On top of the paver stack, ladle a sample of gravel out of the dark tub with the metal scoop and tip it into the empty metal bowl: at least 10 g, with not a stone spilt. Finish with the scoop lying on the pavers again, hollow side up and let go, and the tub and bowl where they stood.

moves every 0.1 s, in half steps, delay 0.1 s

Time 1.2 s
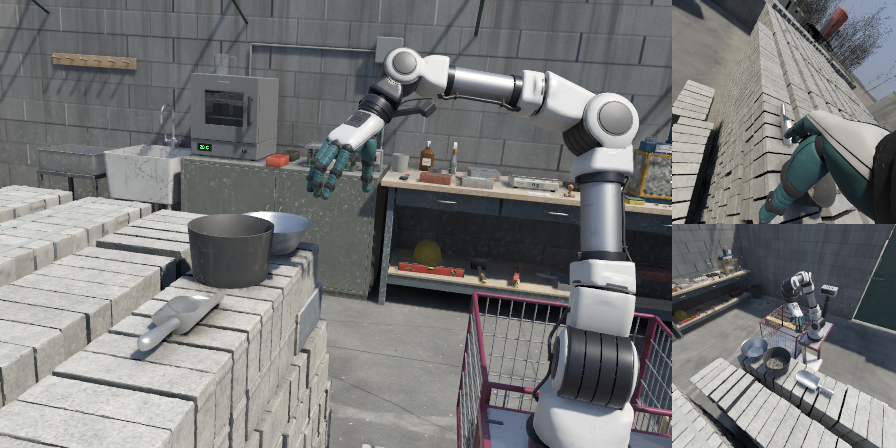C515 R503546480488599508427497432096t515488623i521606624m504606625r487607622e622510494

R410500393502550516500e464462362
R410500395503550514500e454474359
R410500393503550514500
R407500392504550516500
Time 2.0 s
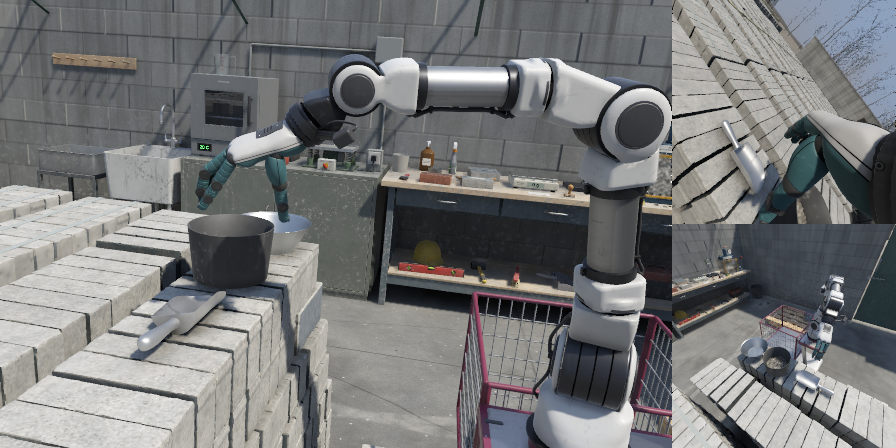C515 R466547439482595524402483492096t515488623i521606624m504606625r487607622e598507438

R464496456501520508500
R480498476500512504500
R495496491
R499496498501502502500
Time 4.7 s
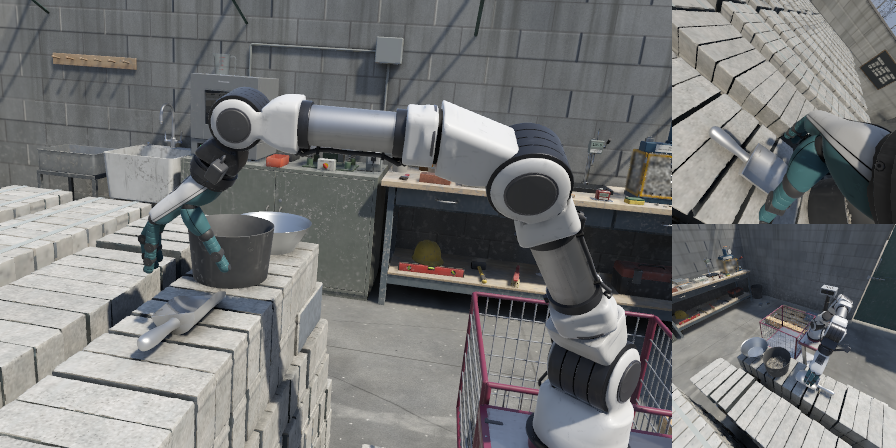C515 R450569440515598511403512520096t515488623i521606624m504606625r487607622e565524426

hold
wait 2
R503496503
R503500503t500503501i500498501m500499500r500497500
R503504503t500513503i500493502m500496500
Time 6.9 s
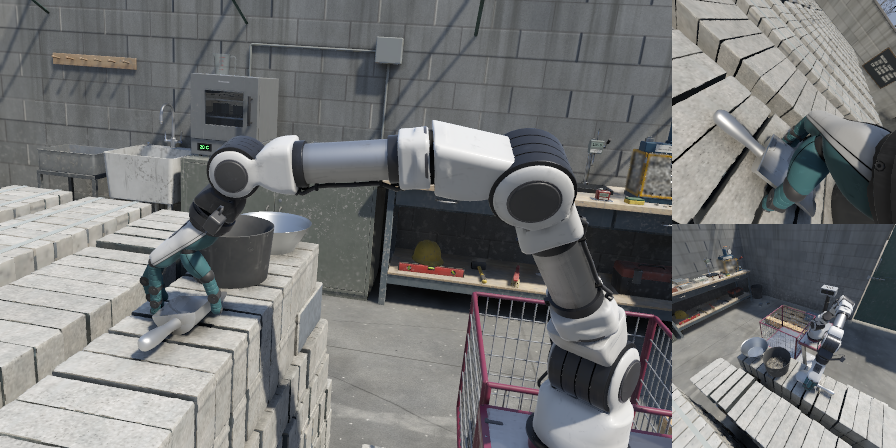C515 R449585440515598511403513520080t515500625i521595627m504594625r488595622e564526422

Ri500508498m500495500r500495500
Rt500504500m500495500r500495500
Rt500504500m500495500r500495500
Rt500504500m500495500r500495500
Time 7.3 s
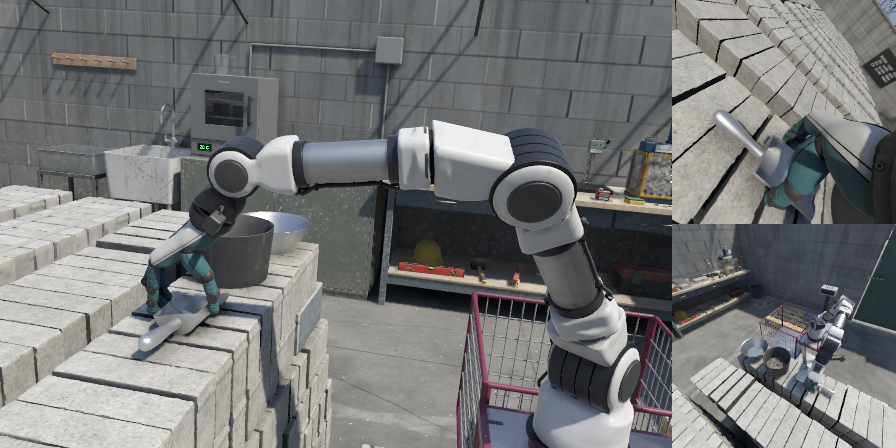C515 R449585440515598511403513520078t515504624i521603625m504590625r488589622e564526422

Rt500507500i500497501m500498500r500503500
Rt501524498i500487503m500493499r500504500
Rt502541493i499477504m500488499
Rt502543491i499476503m500483498
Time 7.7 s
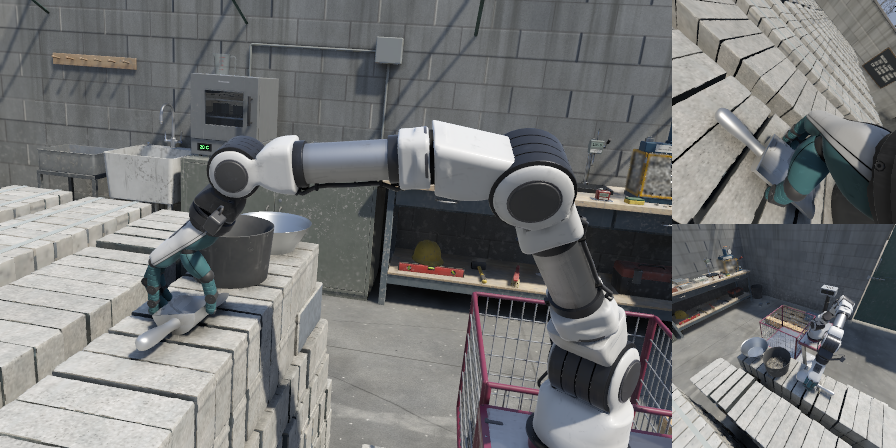C515 R449585440515598511403513520067t516512625i520595627m504593625r488592622e564526422

Rt502542489i500479501m501476496r500499500
Ri500476500m501475496r500496500
hold
Rt502542488r500493500
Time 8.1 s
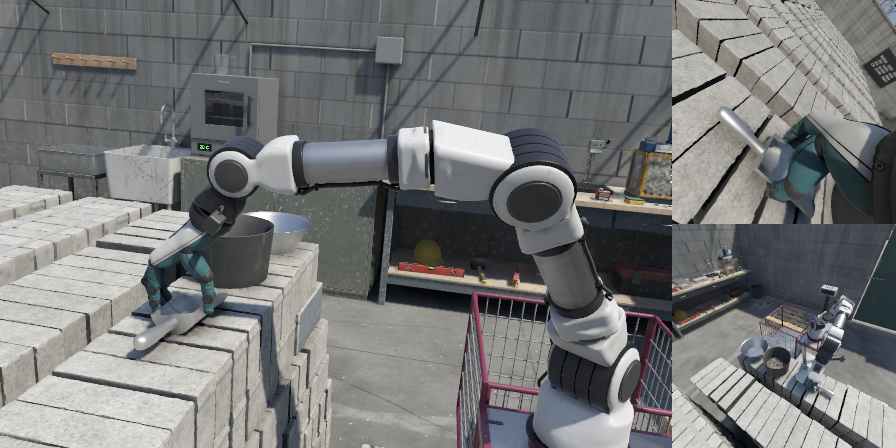C515 R449585440515598511403513520066t516511625i521592627m504592625r488590621e564526422

hold
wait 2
R503494503
R503490503500498500500
R505482502500496500500t500543487i500480500r500498500
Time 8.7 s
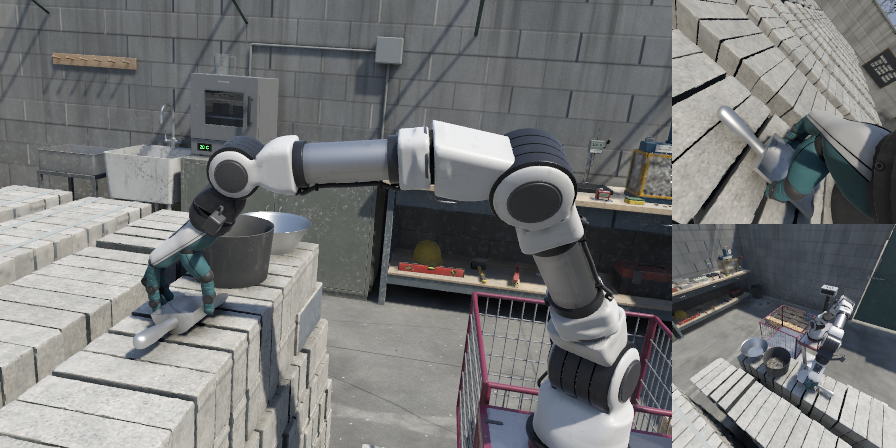C515 R449585440515598512403513520066t517511625i521592627m504591625r487588621e564525423

R506476500498490501500r500501500
R512474498498476501500r500504500
R516480496500462500500
R520484497500452500500t502543488r500500501
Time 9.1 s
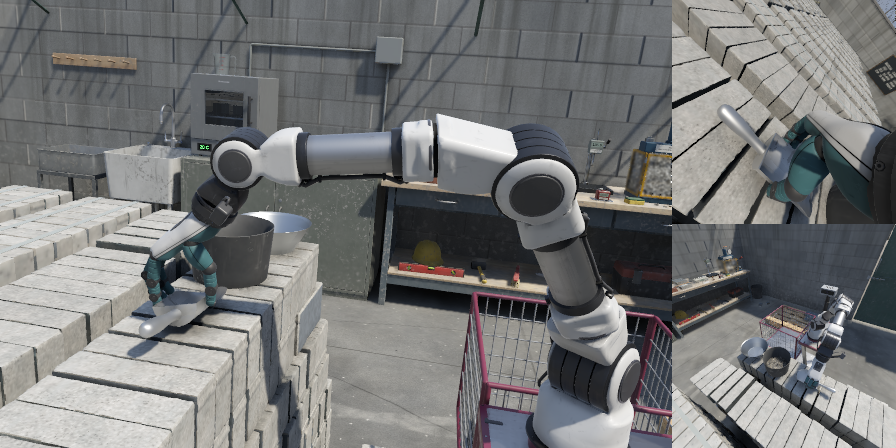C515 R451581439513598514401513504066t515511624i521592627m504592625r487589621e567522427

R524490495500446500500r501494500
R525490497498442501500
R524492495497442499500
R525490497500442500500r500503500
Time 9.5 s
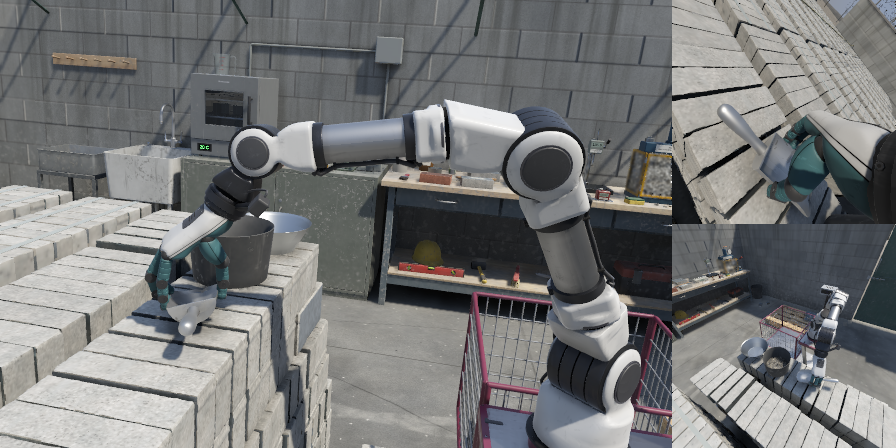C515 R454580438508598517405513470066t515511624i521592627m504592625r488587621e571517437

R524492495500440500500
R526496494500440500500
R524500495497442499500r500500501
R526500496497442499500r500496500
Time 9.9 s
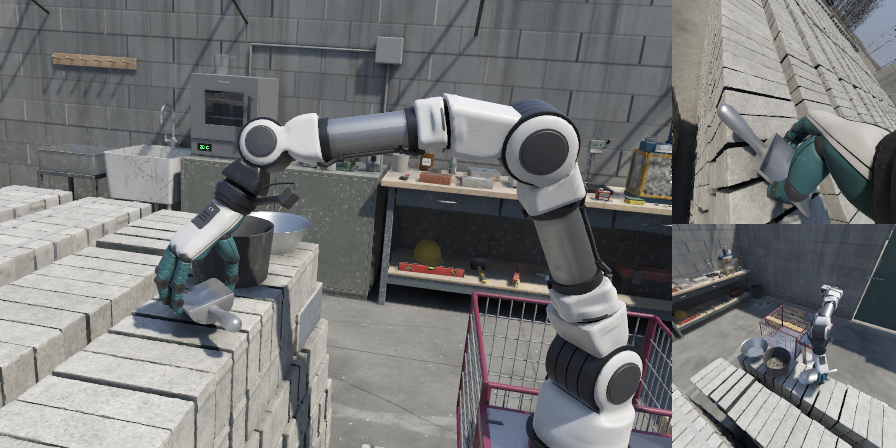C515 R459580437500598519426513434066t515511624i521592627m504592625r488588621e572515445

R526500496500442500500r500495500
R526500494500442500500
R524502495500444500500r500503500
R520506497500454500500
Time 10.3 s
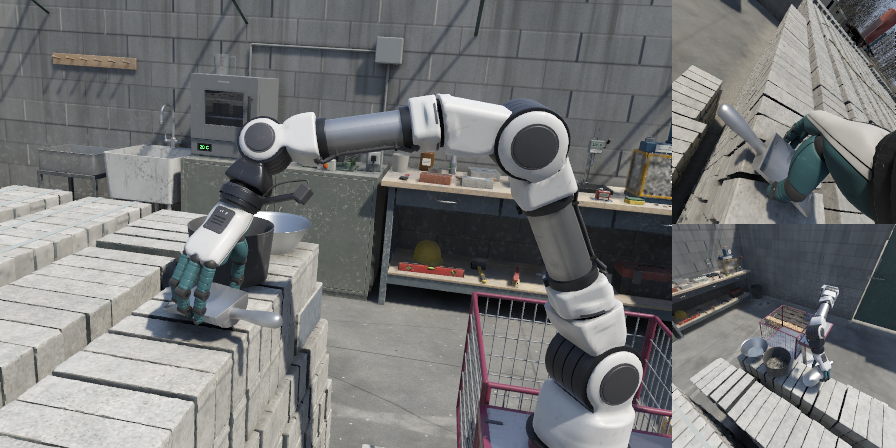C515 R463580435492598517459513410066t515511624i521592627m504592625r487587621e569516450

R516510498500464500500
R513512499499480498500t503543488r501500500
R507512502499492498500i499480500r501495500
R504510500
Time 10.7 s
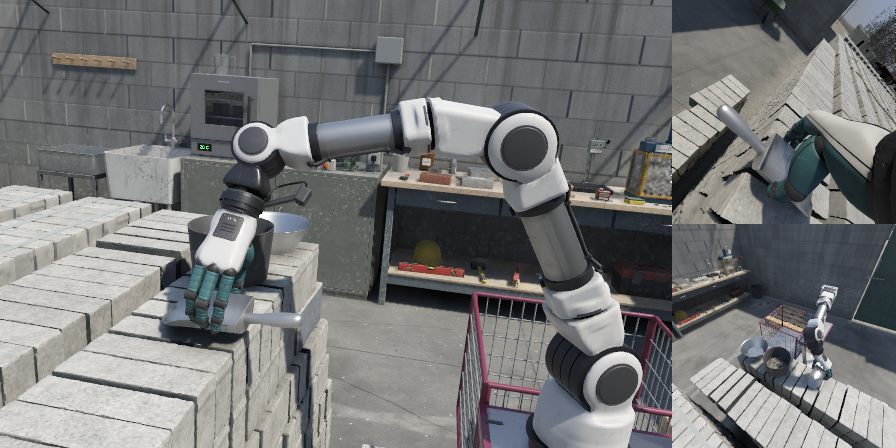C515 R465584435489598515480513403066t515511624i521592627m504592625r488588621e568517451

R503506501t501533493i499485501m500482498r500497500
Rt500512499i500495501m500494500r500501500
R501498502500500500500t499499500i500501500m500501500r500503500
Rt499497500i500503500m500503500r500505500
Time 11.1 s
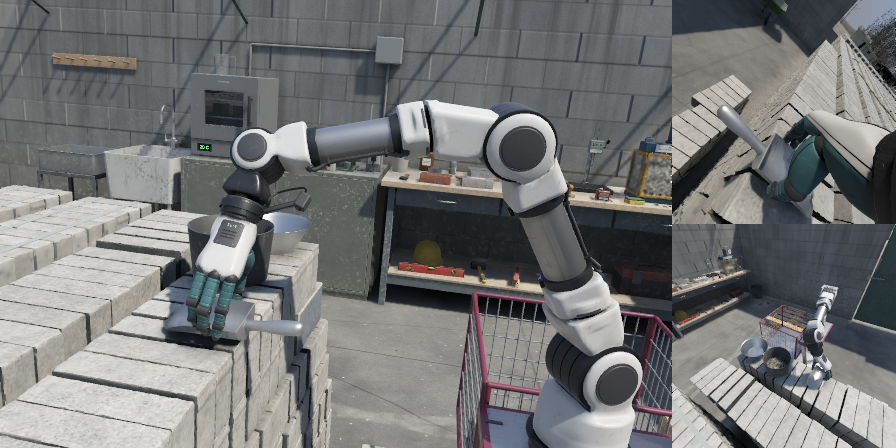C515 R465585434489598515480513403069t516510624i521593627m504593626r488587621e567517451

Rt500496500i500504500m500505500r500507500
Rt500481498i500509498m500512499r500513500
Rt500484499i500508498m500509500r500508501
Rt500491500i500506498m500502500
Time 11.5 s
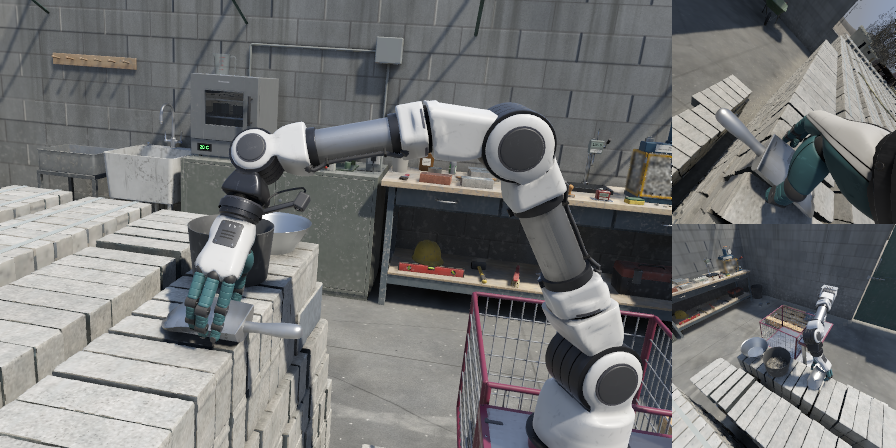C515 R465585435489598515480513403088t515498624i521600626m504602625r488598621e567517451

R505496502i500502499m500495500
R505490502t500503501i500498501
R505482502i500499500
R507464502i500499499
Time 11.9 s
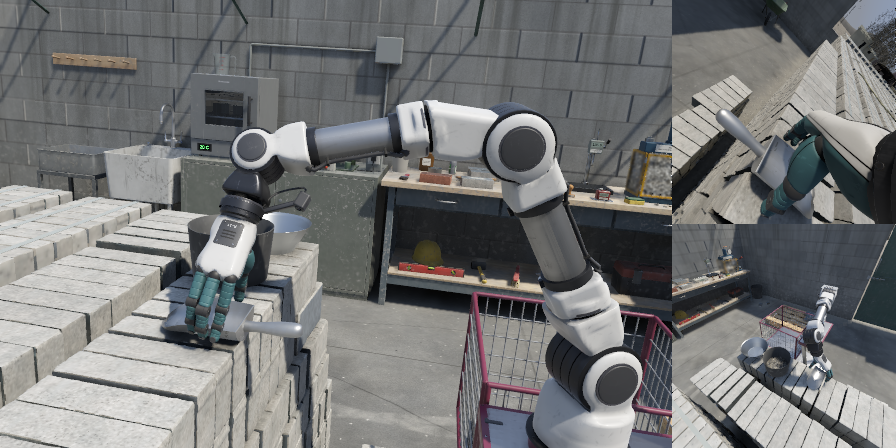C515 R466584435489598515480513403091t515494624i521601626m504599625r488599622e568517451

R511448500i500497500
R513438499i500498500
R513440499
R509456501
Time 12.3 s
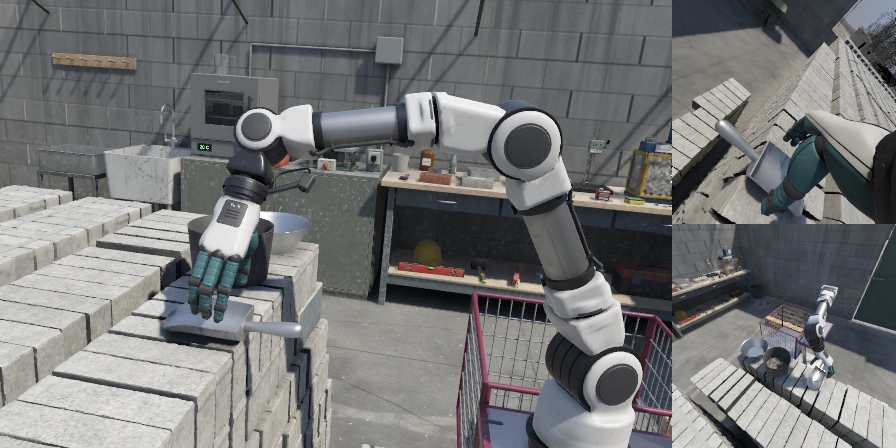C515 R467573434489598515480513403089t515495625i521598626m504599625r488599622e570515451

R507472502
hold
hold
hold
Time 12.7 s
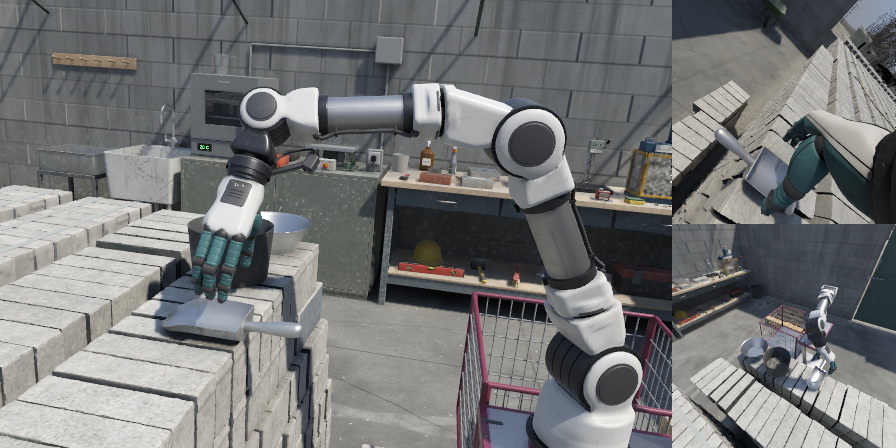C515 R468570434489598515480513403089t515495625i521598626m504599625r488599622e571515451

hold
R503496501
hold
R502496499
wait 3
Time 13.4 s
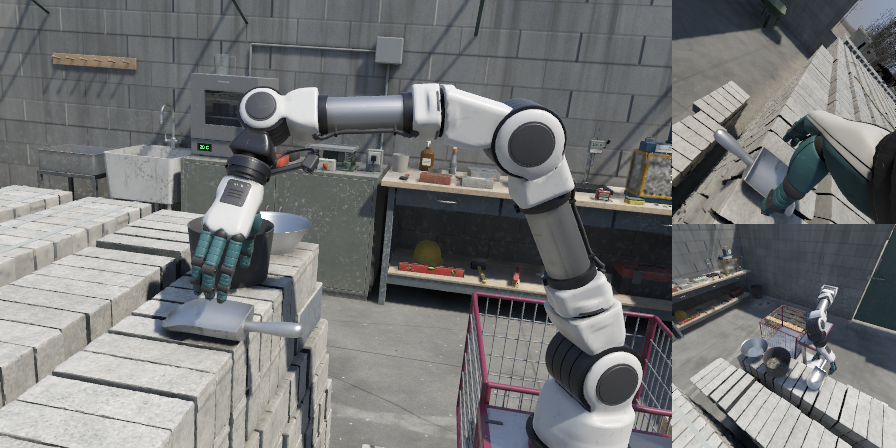C515 R468570434489598515480513403088t515495625i521598626m504599625r488599622e570515451

Rt505503501i500503499
Rt533523500i502515495m500508500r500503499
Rt555550487i503529487m500525496r499512497
Rt551574467i505536478m500540488r496532487
Rt516582454i504530476m501543479r495538480
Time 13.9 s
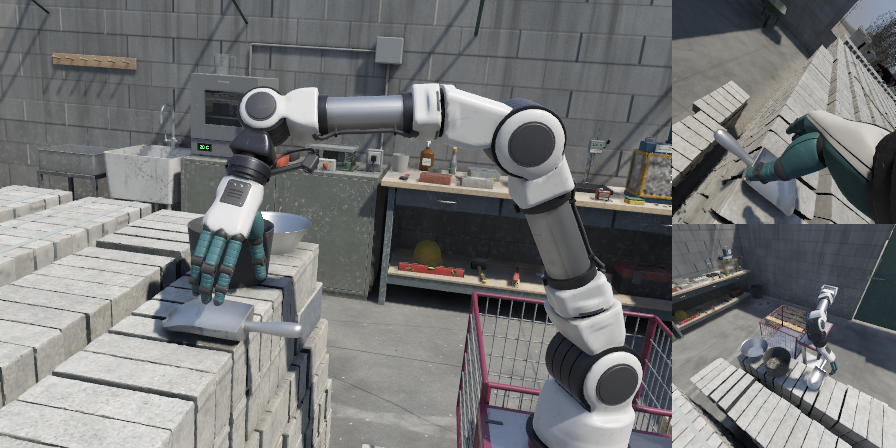C515 R468570434489598515480513403070t570541614i524626613m504624622r486614618e571515451

Rt489561461m501527483r496529481
Rt480533479m500513489r498513490
Rt489511494i500499501m500503497
Rt497502500i499482512m500491507r500496503
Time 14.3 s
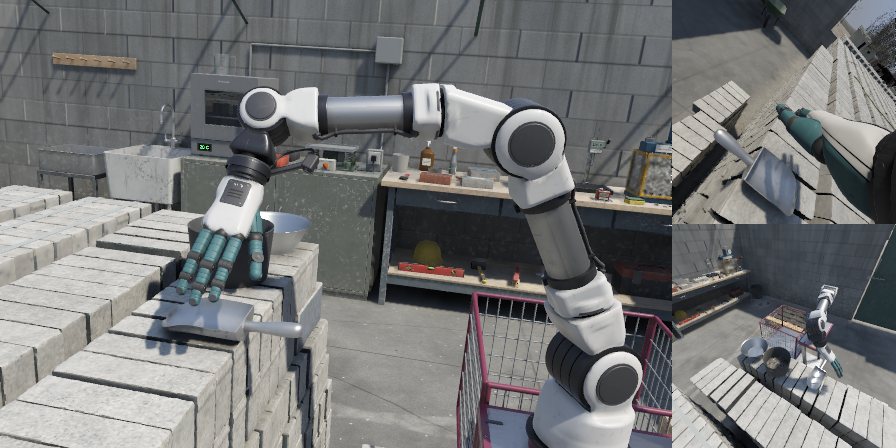C515 R468570434489598515480513403030t560601575i526642599m504652604r482643600e571515451

Rt502498502i498458516m500466516r502479512
Rt501497504i498449506m500445511r503455513
Rt501497503i498459496m500449500r504448502
Rt501497502r502459493
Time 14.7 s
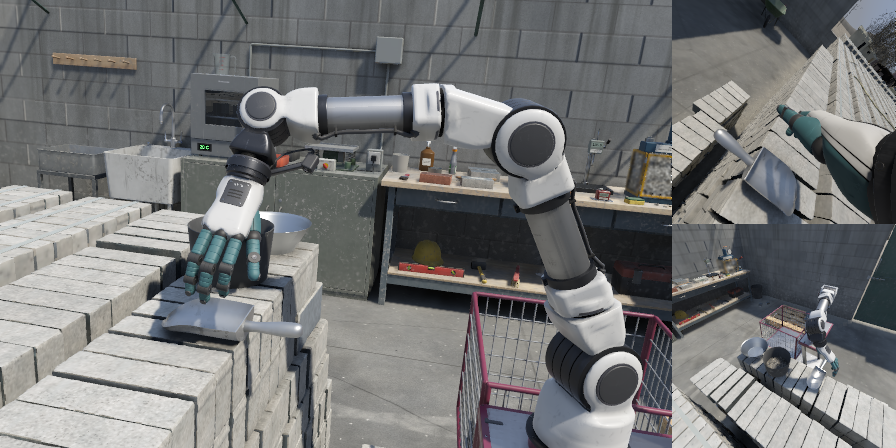C515 R468570434489598515480513403000t561599579i524589609m504598618r486598614e570515451

Ri499492496r501480492
Rt503498501i500497498m500494496
hold
R505498502498500501500
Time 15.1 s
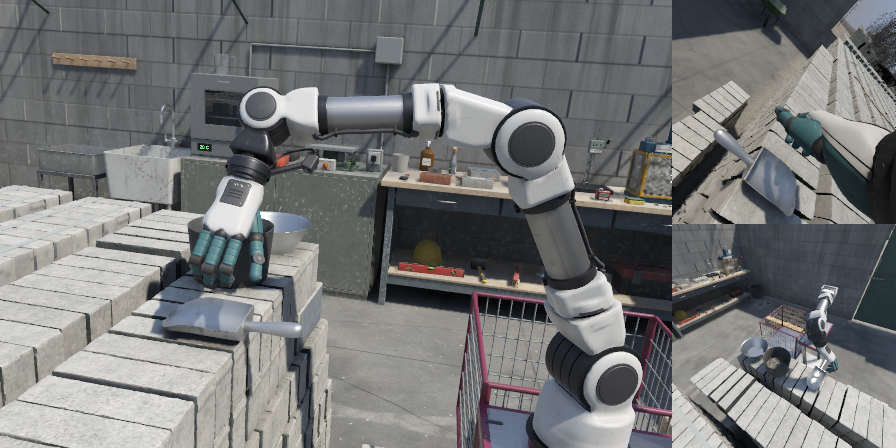C515 R468570434489598515480513403000t564596580i523581605m504584611r487578606e570515451

R507498502496500500500
R515500501489500500500
R525504499480500499500
R535508497473500497500
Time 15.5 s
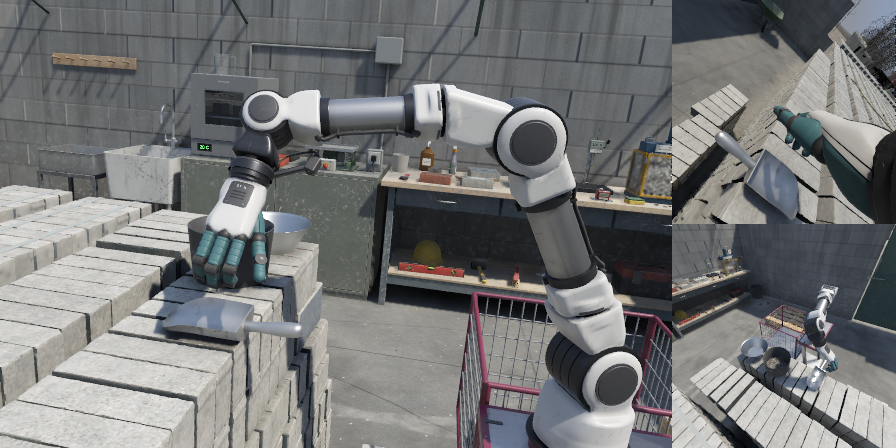C515 R471571433490599506480504402000t564596580i523581605m504584611r487578606e573514453

R542512497469498497500
R544514496465498498500
R545514495464498497500
R544514496464500497500
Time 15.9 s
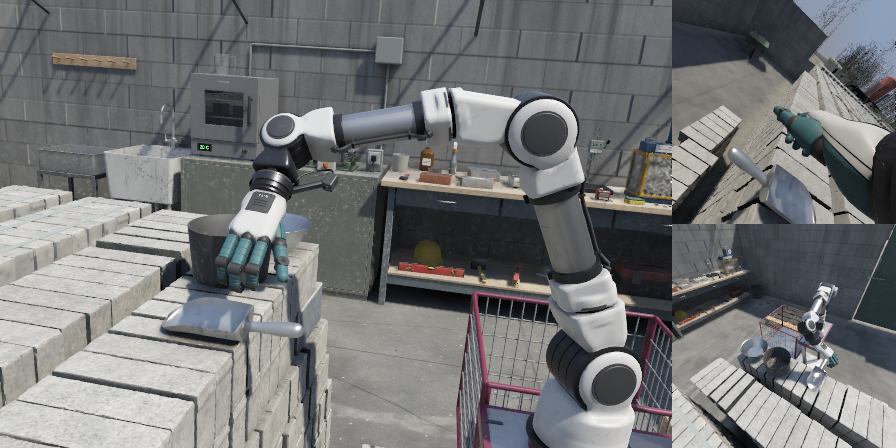C515 R478574431491598485481483403000t564596580i523581605m504584611r487578606e578511457

R538512498469500497500
R532510499475500497500
R521504498484498498500
R511500500
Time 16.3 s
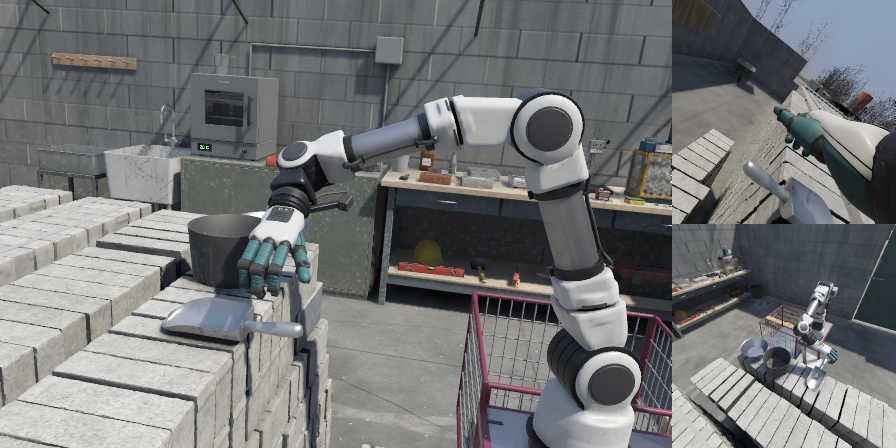C515 R484576429493594468481467408000t564596580i523581605m504584611r487578606e580511459

R505498502
R504498500498500501500
hold
hold
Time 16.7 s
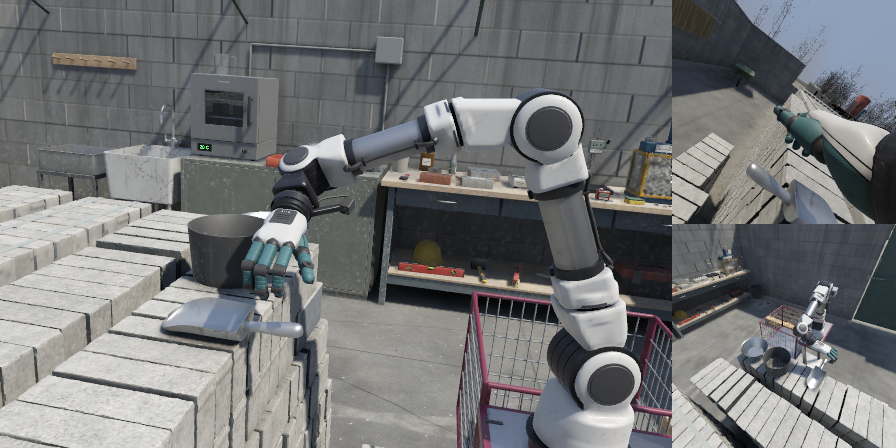C515 R485577429493594466481466408000t564596580i523581605m504584611r487578606e580511459

hold
R503502503500502500500
R505510502500504500500
R509526501500506500500
R513538499500508500500
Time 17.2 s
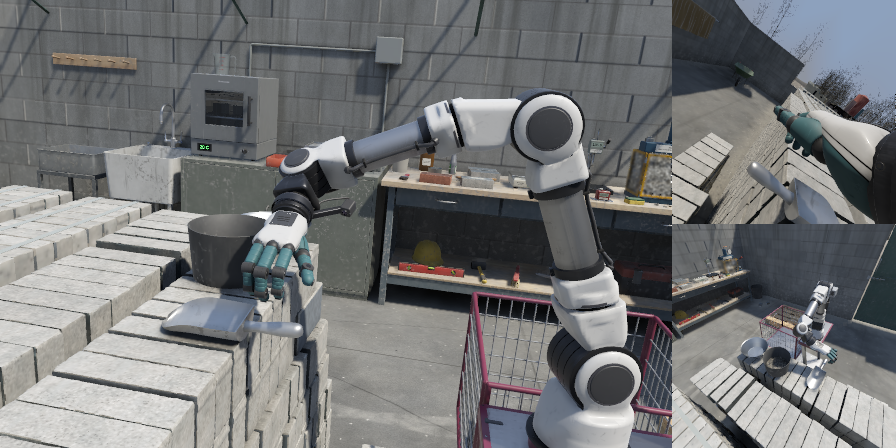C515 R485579429492594466480466408000t564596580i523581605m504584611r487578606e581510459

R511548500500508500500
R509550501
R505550502500502500500
R504544505
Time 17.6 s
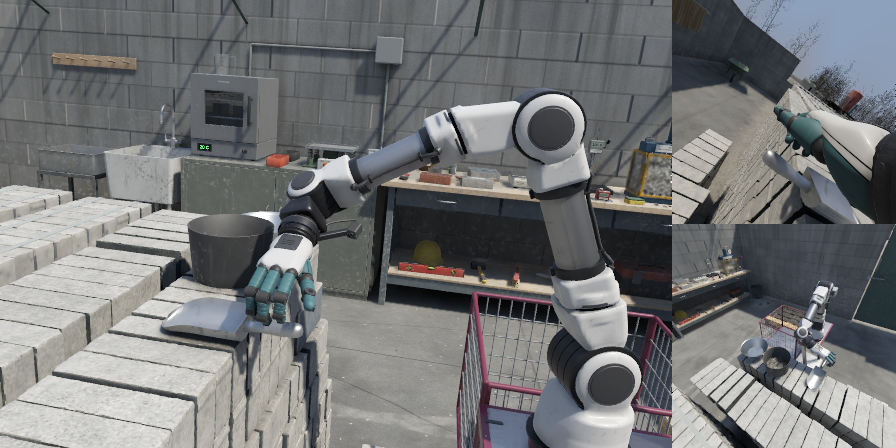C515 R487590429491594467475466409000t564596580i523581605m504584611r487578606e580511459

R504534511
R507522519
R509512524
R510504526
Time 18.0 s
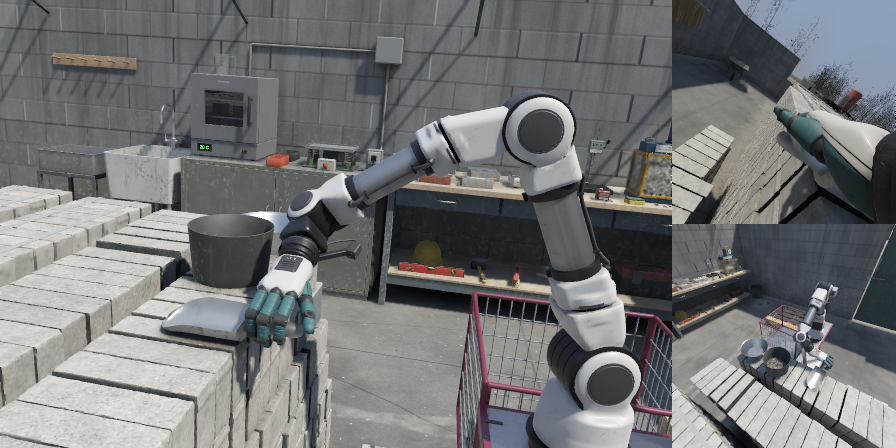C515 R487596431491594467475466409000t564596580i523581605m504584611r487578606e577512460

R508500521
R506498515
hold
hold
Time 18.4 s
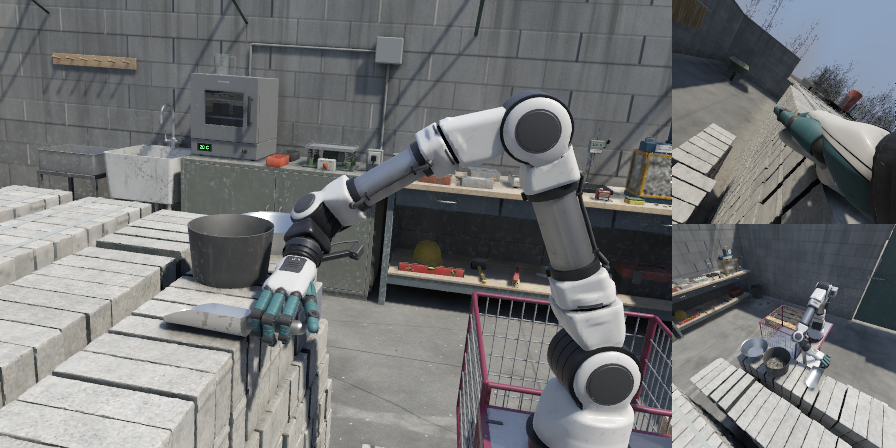C515 R488597435491594467475466409000t564596580i523581605m504584611r487578606e577512461

Ri499487493m501486492r501486492
hold
Ri500488492m500486492r500495498
Ri500490491m500488490r500507505
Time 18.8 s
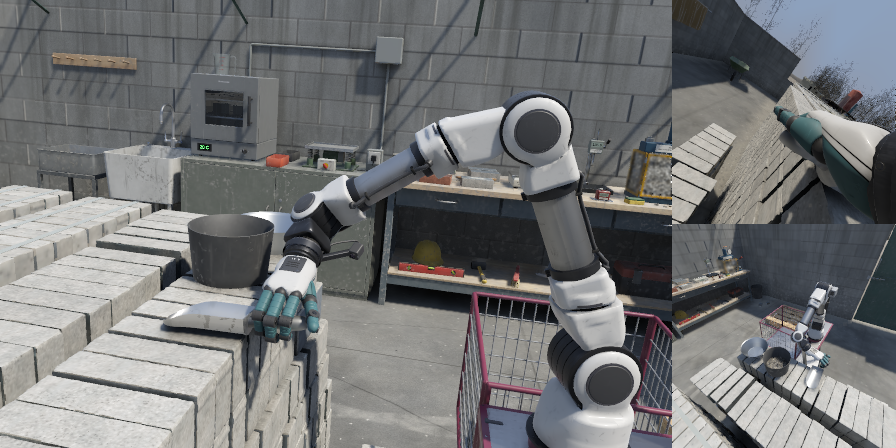C515 R488597435491594467475466409000t564596580i522568598m505570603r487566599e577512461

Ri500491491m500490490
Ri500492490m500492489r500505502
Ri500494490m500493489
Ri500494490m500493489
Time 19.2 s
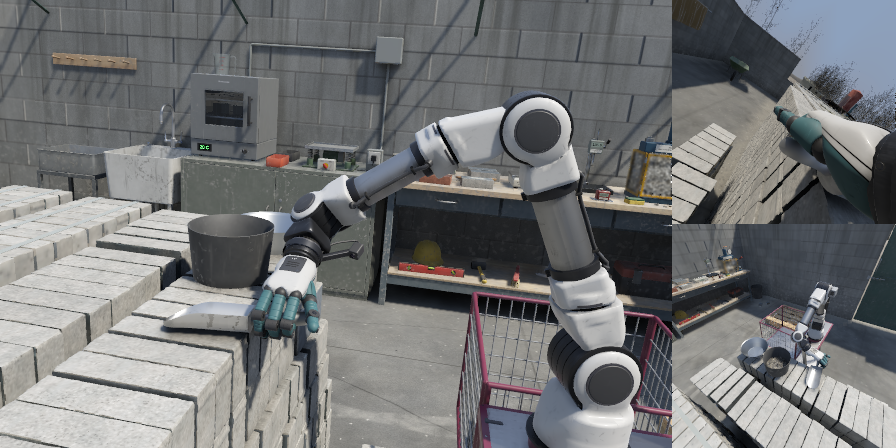C515 R488597435491594467475466409000t564596580i523557585m505558589r487574604e577512461

Ri500494489m500493488
Ri500494489m500494488
Ri500495489m500495488
Ri500500499m500500499r500495496
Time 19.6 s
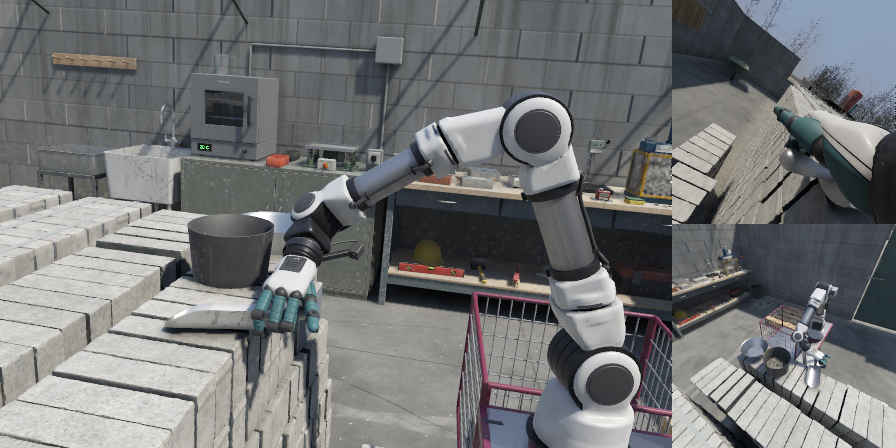C515 R488597435491594467475466409000t564596580i523550571m505550573r487575604e577512461

Ri500500499m500500499r500494496
Rt499500500i500500499m500500498r500493496
Ri500500498m500500497r500493496
Ri500500497m500500497r500493495
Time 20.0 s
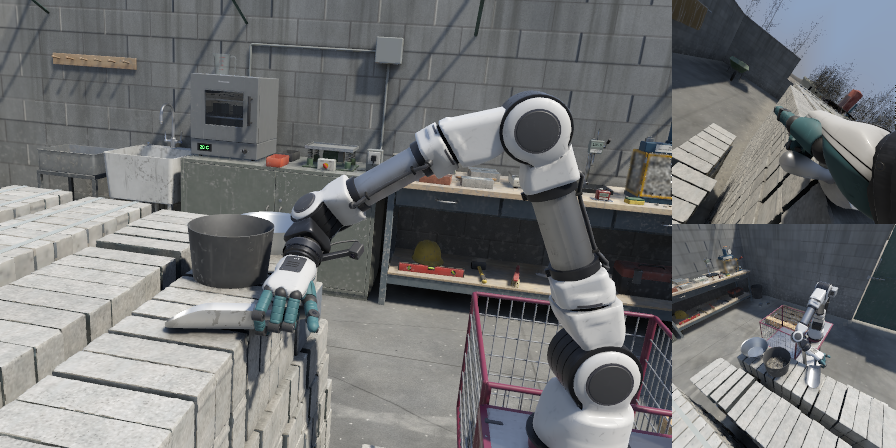C515 R488597435491594467475466409000t564596580i523550569m505550572r487568600e577512461

Rt498501499i500500497m500500497r500494495
Rt497502499i500500496m500500496
Rt496502499i500500496m500500496r501496497
Rt496502499i500500497m500500496r501496497
